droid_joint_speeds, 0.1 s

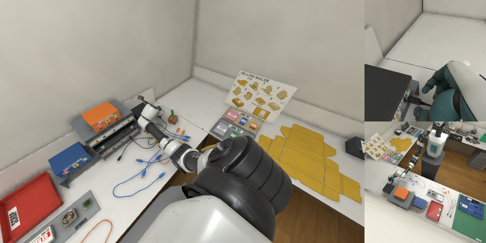R joints 27 10 68 -30 -65 106, 599 -421 140, 56 0 -83, -2 -100 -1, 14, tips 15 26 124, 15 68 125, 6 42 71, -10 41 62, -22 40 57. Torso joints 448. Base. Head -50 48. Camera 43 -64 748, 43 -51 -75, -77 -64 0

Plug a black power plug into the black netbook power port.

[-0.12, 0.13, 0.33, 0.65, 0.02, -0.75, 0.85, 0.000, 0.000, 0.000, 0.000, 0.000, 0.000, 0.001, 0.005, 0.011, 0.000, 0.000, 0.000, 0.007, 0.000, 0.010, 0.000, 0.000, 0.000, 0.00, 0.00, 0.00]
